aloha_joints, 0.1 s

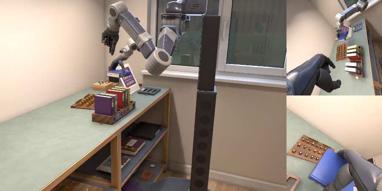R joints 49 38 -79 105 10 -86 54, 499 -172 214, 0 3 -100, 96 -27 -1, 96, tips 16 -15 122, 21 109 122, 4 104 126, -13 105 121, -28 104 103. L joints 80 64 -49 110 98 -100 -39, 384 300 425, 14 1 -99, -47 88 -6, 25, tips 15 -19 124, 15 -75 125, 7 -43 74, -10 -40 66, -21 -39 60. Torso joints 784. Base. Camera -56 1622 590, 19 -94 -28, -98 -20 2
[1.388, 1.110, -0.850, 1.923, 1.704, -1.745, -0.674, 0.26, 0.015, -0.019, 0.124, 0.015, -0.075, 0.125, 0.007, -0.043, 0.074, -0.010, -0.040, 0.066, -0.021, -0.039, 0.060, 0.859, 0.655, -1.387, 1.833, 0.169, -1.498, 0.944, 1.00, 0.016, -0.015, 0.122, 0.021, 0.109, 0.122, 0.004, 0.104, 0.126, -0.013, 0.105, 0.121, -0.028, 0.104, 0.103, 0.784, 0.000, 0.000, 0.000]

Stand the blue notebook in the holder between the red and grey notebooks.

[1.389, 1.110, -0.849, 1.925, 1.705, -1.746, -0.674, 0.27, 0.015, -0.018, 0.124, 0.015, -0.075, 0.125, 0.007, -0.043, 0.074, -0.010, -0.040, 0.066, -0.021, -0.039, 0.059, 0.930, 0.648, -1.322, 1.898, 0.298, -1.466, 0.889, 0.96, 0.011, 0.012, 0.125, 0.020, 0.090, 0.126, 0.005, 0.091, 0.126, -0.012, 0.095, 0.123, -0.028, 0.101, 0.104, 0.784, 0.000, 0.000, 0.000]
